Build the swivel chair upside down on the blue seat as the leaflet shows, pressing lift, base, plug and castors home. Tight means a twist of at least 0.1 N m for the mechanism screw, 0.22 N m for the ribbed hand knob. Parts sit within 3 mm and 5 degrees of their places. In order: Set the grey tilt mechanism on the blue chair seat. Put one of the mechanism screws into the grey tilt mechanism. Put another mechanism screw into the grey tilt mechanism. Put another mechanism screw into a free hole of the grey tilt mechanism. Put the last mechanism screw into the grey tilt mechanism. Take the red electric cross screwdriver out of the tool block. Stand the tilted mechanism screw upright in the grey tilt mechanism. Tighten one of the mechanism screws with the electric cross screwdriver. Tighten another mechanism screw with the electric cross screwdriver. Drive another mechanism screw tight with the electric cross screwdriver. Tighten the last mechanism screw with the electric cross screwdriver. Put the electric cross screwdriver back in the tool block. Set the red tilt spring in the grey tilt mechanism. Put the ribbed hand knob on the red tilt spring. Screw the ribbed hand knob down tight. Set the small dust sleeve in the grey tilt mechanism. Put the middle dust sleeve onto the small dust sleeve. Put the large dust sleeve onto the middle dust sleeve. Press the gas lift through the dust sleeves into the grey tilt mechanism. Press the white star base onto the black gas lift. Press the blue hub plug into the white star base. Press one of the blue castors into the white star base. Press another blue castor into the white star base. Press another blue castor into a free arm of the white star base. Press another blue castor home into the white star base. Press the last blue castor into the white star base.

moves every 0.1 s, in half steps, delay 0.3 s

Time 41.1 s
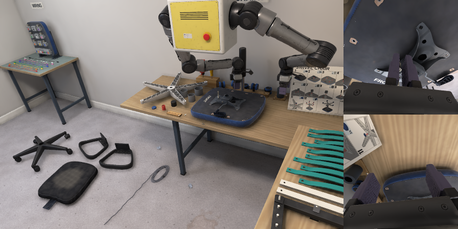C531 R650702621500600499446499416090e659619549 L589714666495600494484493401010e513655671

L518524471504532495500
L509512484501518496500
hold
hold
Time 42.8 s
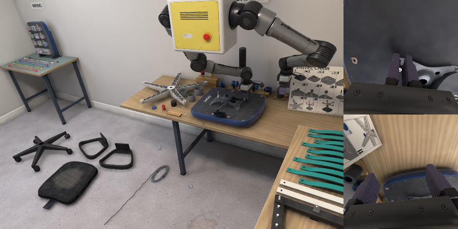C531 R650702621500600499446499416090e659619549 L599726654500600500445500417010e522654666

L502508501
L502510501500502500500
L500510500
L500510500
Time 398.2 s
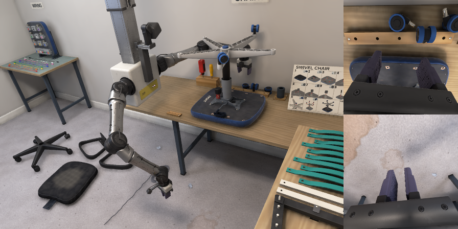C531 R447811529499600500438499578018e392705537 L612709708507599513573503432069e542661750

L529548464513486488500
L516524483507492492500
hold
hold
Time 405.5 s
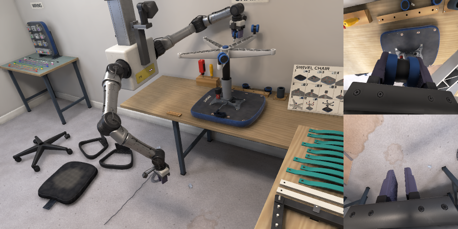C531 R447775529499600500438499578018e391670536 L597632714500600500559500419045e535612761

R500464500e502464501 L500462500e500462500
R500462500e502462501 L500462500e500462500
R500462500e500460500 L502460501e500460500
R500462500e502462501 L502462501e500460500
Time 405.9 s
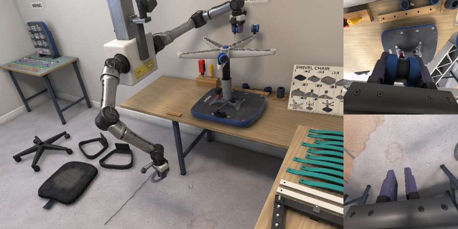C531 R447766529499600500438499578018e391661536 L597623714500600500559500419045e535604761

R500460500e500460500 L500458500e500458500
R502460501e500460500 L500460500e500460500
R500466500e504464501 L500466500e500464500
R500476500e506470502 L500474500e500468504
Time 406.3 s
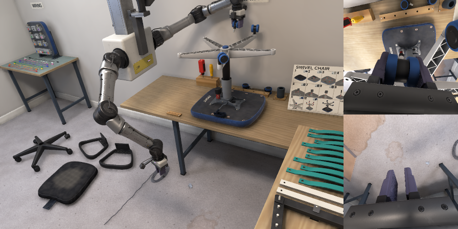C531 R447757529499600500438499578018e391652536 L597615714500600500559500419045e535595761

R500486500e503482503 L500484500e499480502
hold
hold
hold
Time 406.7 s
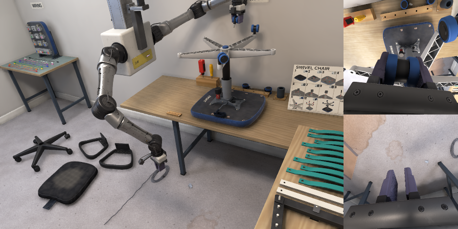C531 R447752529499600500438499578018e392646537 L597609714500600500559500419045e535588762

hold
hold
L489498478496514499500
L477496454491530494500
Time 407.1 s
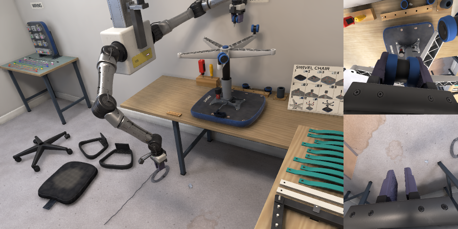C531 R447752529499600500438499578018e392646537 L597609714500600500559500419045e535588761

L467496437488544491500
L458496427485554490500
L452498425486560488500e498502506
L451498429488560487500
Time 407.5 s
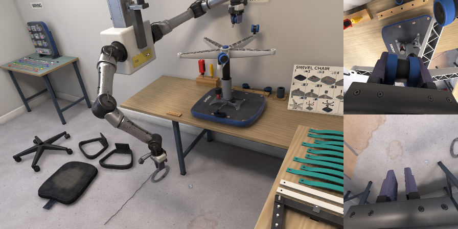C531 R447752529499600500438499578018e392646537 L593609706503600494541493409045e535589762

L447498434492558488500
L443500438494560487500
L440502446494560487500
L436502451494560487500
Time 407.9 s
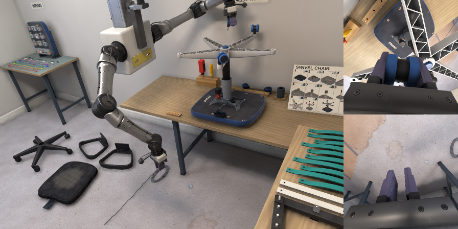C531 R447752529499600500438499578018e392646537 L581608690508598483496483401045e535590762

L434504454496560488500e500498500
L433504458498560488500
L429504463498560488500
L425506466500560489500
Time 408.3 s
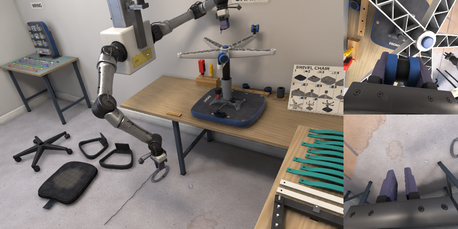C531 R447752529499600500438499578018e392646537 L567609679508597476451483415045e536591762

L424506470500560489500
L425508472499560491500
L424508474497560492500e503500493
L422508475498560495500e504498489
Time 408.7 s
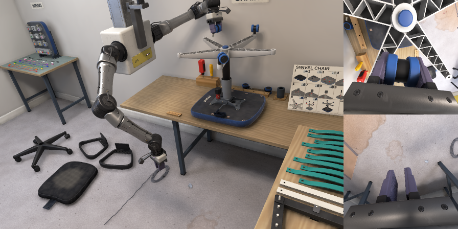C531 R447752529499600500438499578018e392646537 L549611670505596472413490451045e536591760

L421506477498560495500e506498485
L420506479498562495500e507498481
L421508481497562497500
L421510483495560496500
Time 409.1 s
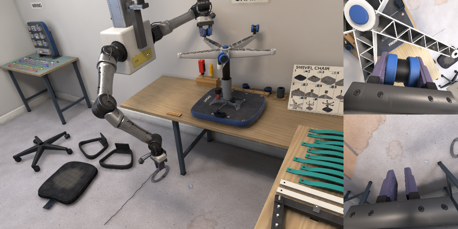C531 R447752529499600500438499578018e392646537 L534612665497595470401494490045e537591758

L421510483494560498500
L420510485496562499500
L422510486496562499500
L422508486496560500500e512496455
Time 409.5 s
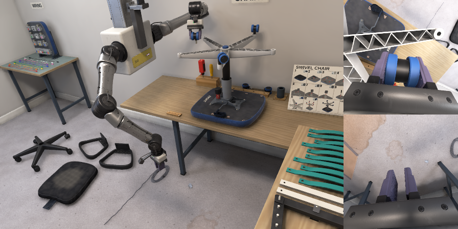C531 R447752529499600500438499578018e392646537 L514615661485595472409498542045e540592752

L423510487497560503500
L429508489497558503500
L444506490497548501500
L460504493497534501500
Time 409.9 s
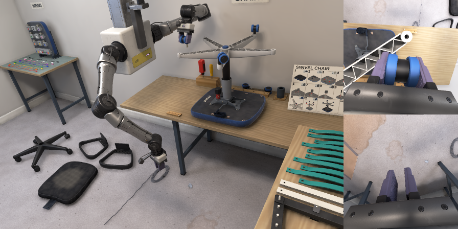C531 R447752529499600500438499578018e392646537 L498617659474594478433499575045e543592741

L479502498499518502500
hold
hold
hold
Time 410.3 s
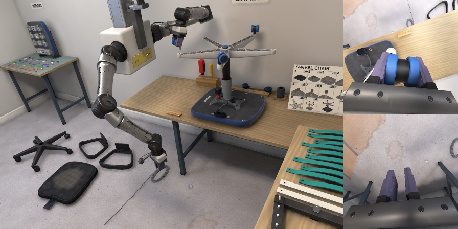C531 R447752529499600500438499578018e392646537 L489618657468593485456500590045e544593733

L498502488501500498500
L495502474502500494500
L493502465503500493500
L491504464504500491500
